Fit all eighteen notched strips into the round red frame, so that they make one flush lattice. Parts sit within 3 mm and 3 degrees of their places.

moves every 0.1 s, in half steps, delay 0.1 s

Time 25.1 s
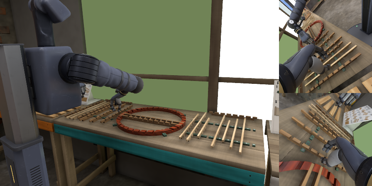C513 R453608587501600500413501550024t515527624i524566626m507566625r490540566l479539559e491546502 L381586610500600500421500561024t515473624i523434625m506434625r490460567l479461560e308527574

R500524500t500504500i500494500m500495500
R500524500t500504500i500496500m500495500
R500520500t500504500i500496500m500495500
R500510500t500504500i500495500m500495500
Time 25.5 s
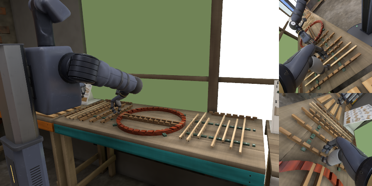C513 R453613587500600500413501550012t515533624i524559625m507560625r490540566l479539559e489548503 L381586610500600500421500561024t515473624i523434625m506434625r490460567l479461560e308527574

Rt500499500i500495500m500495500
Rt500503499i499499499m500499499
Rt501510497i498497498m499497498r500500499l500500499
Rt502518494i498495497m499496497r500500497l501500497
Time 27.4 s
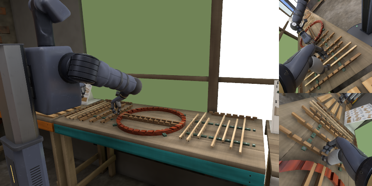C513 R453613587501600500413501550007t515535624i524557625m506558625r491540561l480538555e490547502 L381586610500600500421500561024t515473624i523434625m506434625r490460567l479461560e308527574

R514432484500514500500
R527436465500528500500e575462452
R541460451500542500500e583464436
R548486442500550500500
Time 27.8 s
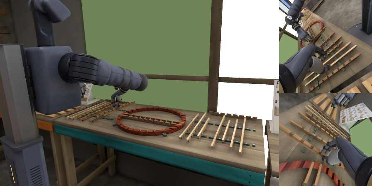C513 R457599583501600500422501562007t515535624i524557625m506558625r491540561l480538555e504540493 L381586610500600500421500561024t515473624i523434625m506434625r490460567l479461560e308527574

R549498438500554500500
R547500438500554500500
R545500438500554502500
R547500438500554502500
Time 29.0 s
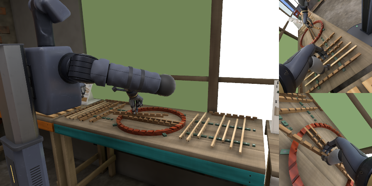C513 R490599542501600500533500594007t515535624i524557625m506558625r491540561l480538555e525540450 L381586610500600500421500561024t515473624i523434625m506434625r490460567l479461560e308527574

R525524468498528498500
R510536486500512500500
R504526497
R500510500
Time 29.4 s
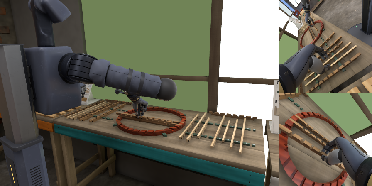C513 R495604536502600499550500587007t515535624i524557625m506558625r491540561l480538555e524543447 L381586610500600500421500561024t515473624i523434625m506434625r490460567l479461560e308527574

hold
hold
hold
R500502500500500498500
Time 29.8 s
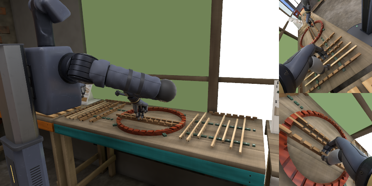C513 R495605536502600499550500587007t515535624i524557625m506558625r491540561l480538555e524543447 L381586610500600500421500561024t515473624i523434625m506434625r490460567l479461560e308527574

R500504500
R500506500502500498500
R500508498
R500508498502500498500
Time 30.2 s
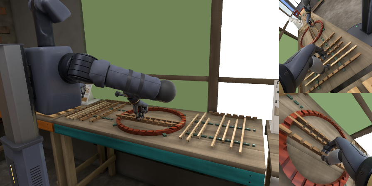C513 R495606536503600500550498587007t515535624i524557625m506558625r491540561l480538555e524544447 L381586610500600500421500561024t515473624i523434625m506434625r490460567l479461560e308527574

R502510500
R500510500e501498504
R500510500
R500510500
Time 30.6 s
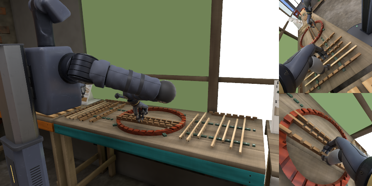C513 R495608536504600500550498587007t515535624i524557625m506558625r491540561l480538555e524545447 L381586610500600500421500561024t515473624i523434625m506434625r490460567l479461560e308527574

R498512498
R500510500
R500510500
R500510500
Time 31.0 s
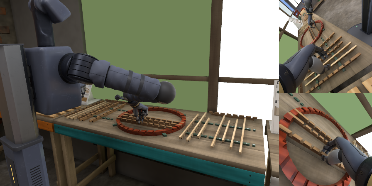C513 R495611536504600500550498587007t515535624i524557625m506558625r491540561l480538555e523546447 L381586610500600500421500561024t515473624i523434625m506434625r490460567l479461560e308527574

R500510500
R500510498
R500510498
hold
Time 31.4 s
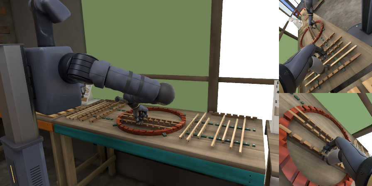C513 R495613536504600500550498587007t515535624i524557625m506558625r491540561l480538555e523547447 L381586610500600500421500561024t515473624i523434625m506434625r490460567l479461560e308527574

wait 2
Rt501508498i499496499m500496499l500499500
R500498500t500501500i500500501m500499500l500500501
Rt500499500i500502500m500501500l500501500
Rt500497500i500503500m500503500l500501500
R500498500t500497499i500504499m500504499
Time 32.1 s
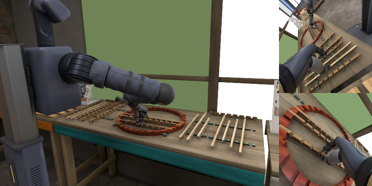C513 R495613536504600500550498587010t515534624i524559626m506559626r491540561l479539555e523547447 L381586610500600500421500561024t515473624i523434625m506434625r490460567l479461560e308527574

R500494498t500494500i500506500m500507500r500500501l500500501
R499486496i500505500r500500502l500500502
R497480496r500501503
R496466499500498500500r500501503l500500502
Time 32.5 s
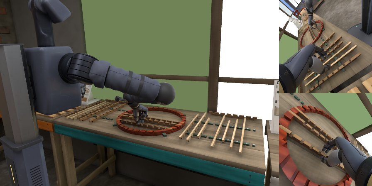C513 R495610535504600500550498587023t515528624i524565625m506566626r491540562l479539556e523546446 L381586610500600500421500561024t515473624i523434625m506434625r490460567l479461560e308527574

R491456507500494500500i500501500r500500502
R469462535500476502500r499500502l500500502e503478532
R441476562498454502500
R427488578498444500500r500500502
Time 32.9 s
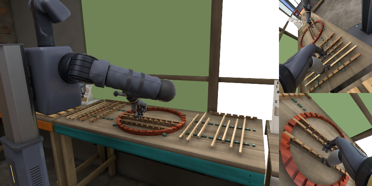C513 R490603540503600501537498593024t515527624i524566625m506566626r490541565l478539558e524542453 L381586610500600500421500561024t515473624i523434625m506434625r490460567l479461560e308527574

R424498581500442500500l500500501
R424500581500440502500e480486582
R424500581500440502500e475478587
R424498581500442502500
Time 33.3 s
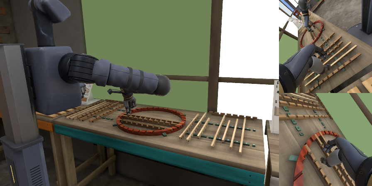C513 R473603558502600501493499600024t515527624i524566625m506566626r490540566l478539559e519539472 L381586610500600500421500561024t515473624i523434625m506434625r490460567l479461560e308527574

R424500581498440502500
R424502581498440502500
R426500582500442502500
R426500582500442500500
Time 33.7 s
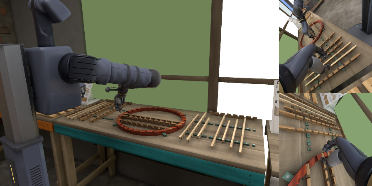C513 R455603576501600500450501587024t515527624i524566625m506566626r490540566l478539559e507537492 L381586610500600500421500561024t515473624i523434625m506434625r490460567l479461560e308527574

R425500580500442500500
R432502569500446500500
R442506560500454500500
R461518538502470502500
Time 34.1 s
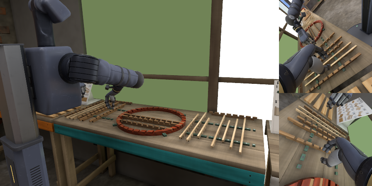C513 R438603595500600499417501555024t515527624i524566625m506566626r490540566l478539559e482542510 L381586610500600500421500561024t515473624i523434625m506434625r490460567l479461560e308527574

R483530519502486500500
R499526506502494500500
hold
R502502500
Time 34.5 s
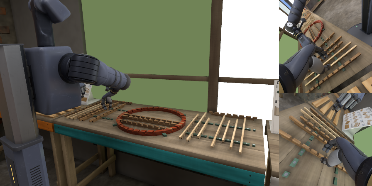C513 R436608597500600500413500549024t515527624i524566625m506566626r490540566l478539559e474544512 L381586610500600500421500561024t515473624i523434625m506434625r490460567l479461560e308527574

hold
Rt500502500i500498500m500498500
R500510500t500505500i500495500m500494500
R502522502i500495500
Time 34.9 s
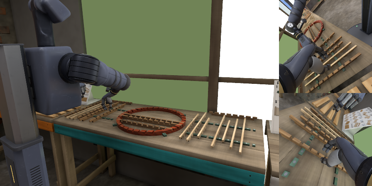C513 R436608597500600500413500549022t515528624i524565625m506565626r490540566l478539559e473545512 L381586610500600500421500561024t515473624i523434625m506434625r490460567l479461560e308527574

R500526502t500504500i500495500m500494500
R500522500t500504500i500495500m500494500
R500514498t500504500i500495500m500494500
Rt500502500i500494500m500494499
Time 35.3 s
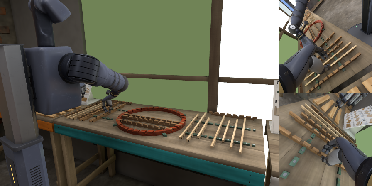C513 R436613597500600500413500549010t515533624i524559626m506558626r490540566l478539559e471547513 L381586610500600500421500561024t515473624i523434625m506434625r490460567l479461560e308527574

Rt500499500i500494500m500499499
R502500500t501507498i499498499m500496498r500500499
Rt502515495i498496497m500494497r500500497l501501498
Rt502521493i498494496m499491496l501501497
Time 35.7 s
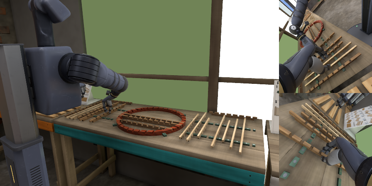C513 R436613597500600500413500549009t515532625i524556626m506556626r490541566l478539559e471547513 L381586610500600500421500561024t515473624i523434625m506434625r490460567l479461560e308527574

Rt502519494i498492497r500500497
R500498500t502517494r500500497l501500498
Rl501499498
hold
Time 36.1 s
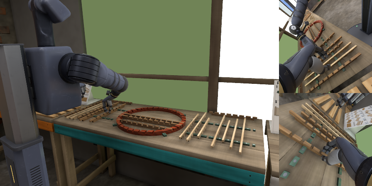C513 R436613597500600500413500549007t515535624i523557625m506556626r490541562l479539556e470547513 L381586610500600500421500561024t515473624i523434625m506434625r490460567l479461560e308527574

hold
Rl501499499
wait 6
R500474500
R504448497500504498500e538470498
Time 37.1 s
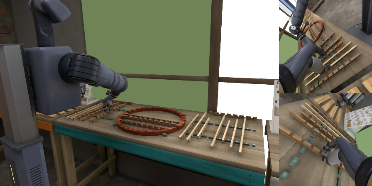C513 R436613597500600500413500549007t515535624i523557625m506556626r491540561l480538554e472546513 L381586610500600500421500561024t515473624i523434625m506434625r490460567l479461560e308527574

R520434485500514498500
R537436468500526500500
R557458453500540500500
R570484441500550500500
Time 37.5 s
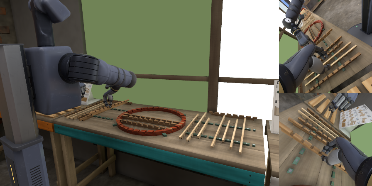C513 R441599593501600500421501561007t515535624i523557626m506556626r491540561l480538554e492538505 L381586610500600500421500561024t515473624i523434625m506434625r490460567l479461560e308527574

R575498434500552502500e598468426
R573500434500554502500
R571500434500554502500
R573500436500554500500
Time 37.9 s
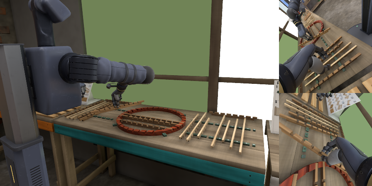C513 R458599579501600501452500588007t515535624i523557626m506556626r491540561l480538554e511532489 L381586610500600500421500561024t515473624i523434625m506434625r490460567l479461560e308527574

R575498436498554500500
R575498438498556500500
R575500438500556500500
R575500436500554498500e528506433
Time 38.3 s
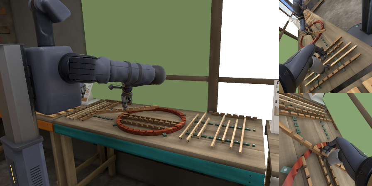C513 R475599565501600500492500600007t515535624i523557626m506556626r491540561l480538554e520533472 L381586610500600500421500561024t515473624i523434625m506434625r490460567l479461560e308527574

R575498438500554498500e523502438
R575500438500554500500e517504441
R570504441498550500500e514504445
R563508448498546498500e509506456
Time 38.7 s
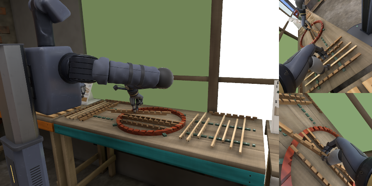C513 R494599549502600500536500593007t515535624i523557626m506556626r491540561l480538554e525533458 L381586610500600500421500561024t515473624i523434625m506434625r490460567l479461560e308527574

R541524465498530498500e502514475
R518536485500512500500e497518492
R504528497500504500500
hold
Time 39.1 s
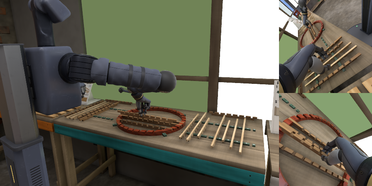C513 R499604544502600499549500587007t515535624i523557626m506556626r491540561l480538554e525536454 L381586610500600500421500561024t515473624i523434625m506434625r490460567l479461560e308527574

hold
hold
R500500500
R502504500502498498500
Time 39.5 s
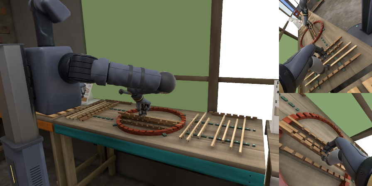C513 R500605544502600499550499587007t515535624i523557626m506556626r491540561l480538554e525537454 L381586610500600500421500561024t515473624i523434625m506434625r490460567l479461560e308527574

R502508500504494497500
R500508498504494499500
R502508498504496499500
R502508500
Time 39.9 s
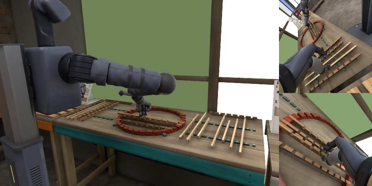C513 R500607544503600502546497589007t515535624i523557626m506556626r491540561l480538554e525538453 L381586610500600500421500561024t515473624i523434625m506434625r490460567l479461560e308527574

R500510500
R498510500
R500510500
R500510500
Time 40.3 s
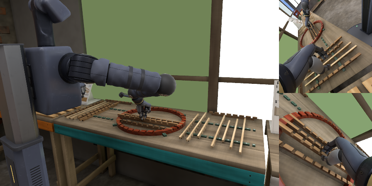C513 R500609544503600502546496589007t515535624i523557626m506556626r491540561l480538554e525539453 L381586610500600500421500561024t515473624i523434625m506434625r490460567l479461560e308527574

R500510498
R500510500
R500510500
R500510500
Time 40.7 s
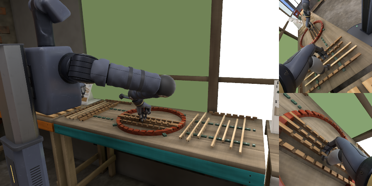C513 R500611544503600502546496589007t515535624i523557626m506556626r491540561l480538554e524540453 L381586610500600500421500561024t515473624i523434625m506434625r490460567l479461560e308527574

R500510500
R500510500
R500508498
hold
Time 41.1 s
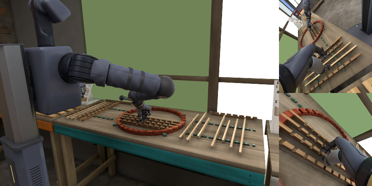C513 R500614544503600502546496589007t515535624i523557626m506556626r491540561l480538554e524542453 L381586610500600500421500561024t515473624i523434625m506434625r490460567l479461560e308527574

R500500500
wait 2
Rt501509497i499495499m500495498l499500500
R500498500t500501500i500499500m500499500l499500500
Rt500499500i500501500m500501500l501500500
Rt500498500i500503500m500503500l501500500
R500496500t500497499i500504499m500504499
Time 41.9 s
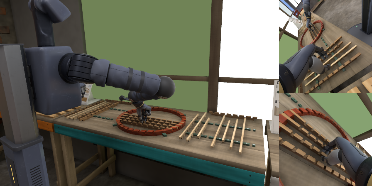C513 R500613544503600502546496589012t515532624i523559626m506559626r491540561l480538554e524541453 L381586610500600500421500561024t515473624i523434625m506434625r490460567l479461560e308527574

R500492498t500493500i500508500m500509500r500500501l500500501
R497488496i500507500m500508500r500500502
R497480494500498500500t500497501m500505500l500501504
R501464496r500500502
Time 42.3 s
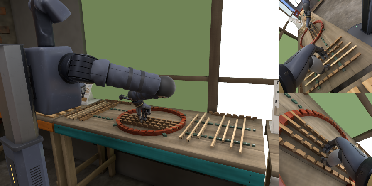C513 R499610544503600502546496589025t515526624i523566626m506566626r491540563l479538556e524540452 L381586610500600500421500561024t515473624i523434625m506434625r490460567l479461560e308527574

R507452491500496500500t500501500r500500502e512466484
R531454463500480500500r499500502e517452443
R556464431498462500500r499500502l500500501e517444398
R570472414498452502500
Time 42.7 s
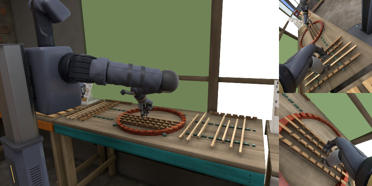C513 R506601536503600502532497595024t515527625i523567626m506567626r490540565l479539559e528531440 L381587610500600500421500561024t515473624i523434625m506434625r490460567l479461560e308527574

R571478412498452502500r500500501e497442391
R565482421498458502500e492446412
R557484435498462502500
R551484439498464500500
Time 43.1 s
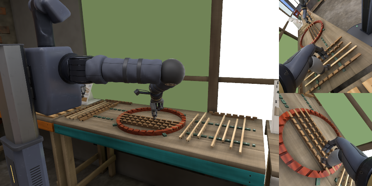C513 R520597518501600502499498600024t515527624i523567626m506567626r490540566l479539559e526520419 L381586610500600500421500561024t515473624i523434625m506434625r490460567l479461560e308528574

R551486437498464500500
R551488435498464500500
R554486433498460500500
R563482423498454500500
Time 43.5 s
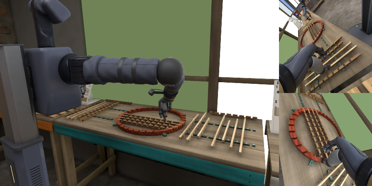C513 R532594504501600501472499596024t515527624i523567626m506567626r490540566l479539559e523520409 L381586610500600500421500561024t515473624i523434625m506434625r490460567l479461560e308528574

R570480416498450502500
R571480412498450502500
R570480414498450500500e503492506
R566482419498452498500
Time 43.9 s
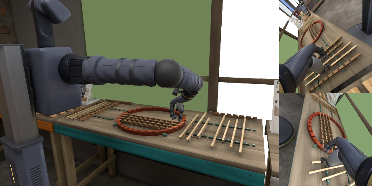C513 R548589485500600501439499579024t515527624i523567626m506567626r490540566l479539559e522520406 L381586610500600500421500561024t515473624i523434625m506434625r490460567l479461560e308528574

R558484430498458500500
R544490447498468500500
R529494465498478498500
R512498484
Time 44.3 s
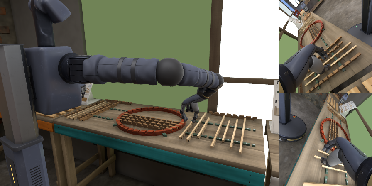C513 R558586473500600501421499562024t515527624i523567626m506567626r490540566l479539559e523520410 L381586610500600500421500561024t515473624i523434625m506434625r490460567l479461560e308527574

R503500495
hold
R500500500498500500500
hold
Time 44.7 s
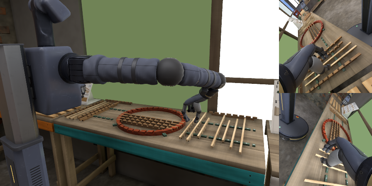C513 R559586472500600500421500561024t515527624i523567626m506567626r490540566l479539559e523520411 L381586610500600500421500561024t515473624i523434625m506434625r490460567l479461560e308527574

hold
B503500499
B514500497
R500500502 B529500494
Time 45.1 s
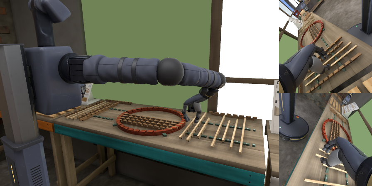C513 R559586473500600500421500562024t515527624i523567626m506567626r490540566l479539559e525520412 L382586611500600501421500561024t515473624i523434625m506434625r490460567l479461560e310527576

B540500491
B542500489
B536500491
B521500495
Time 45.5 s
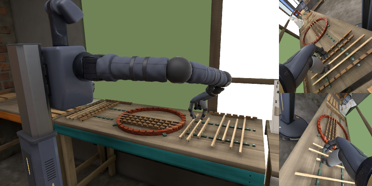C513 R572587484500600499423500564024t515527624i523567626m506567626r490540566l479539559e534520422 L398587627499600500423500563024t515473624i523434625m506434625r490460567l479461560e324527592

hold
hold
hold
hold
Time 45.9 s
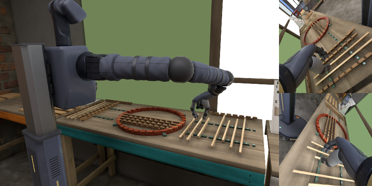C513 R571586482500600500423500564024t515527624i523567626m506567626r490540566l479539559e535519422 L398586626500600500423500564024t515473624i523434625m506434625r490460567l479461560e325527593

hold
hold
hold
hold
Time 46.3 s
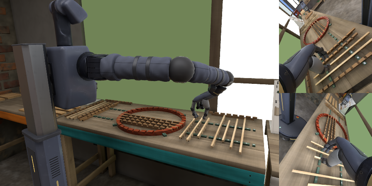C513 R572586483500600500423500564024t515527624i523567626m506567626r490540566l479539559e535520423 L399586627500600500423500564024t515473624i523434625m506434625r490460567l479461560e325527593

hold
hold
L521514491500496500500
L543528479500492500500
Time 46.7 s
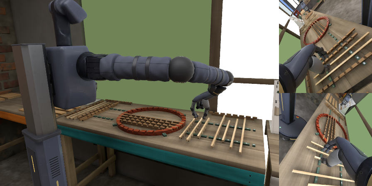C513 R572586483500600500423500564024t515527624i523567626m506567626r490540566l479539559e535520423 L402588625500600500421500562024t515473624i523434625m506434625r490460567l479461560e326528593

L566544467500486500500
L581556461500482500500
L583558461500484500500
L571556465500486500500
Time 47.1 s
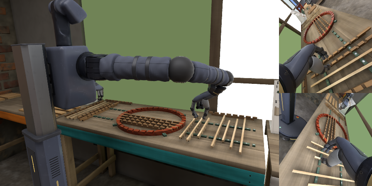C513 R572586483500600500423500564024t515527624i523567626m506567626r490540566l479539559e535520423 L419600617499600500415500552024t515473624i523434625m506434625r490460567l479461560e332534596

L545552477500490498500
L519544489
L504526497
hold
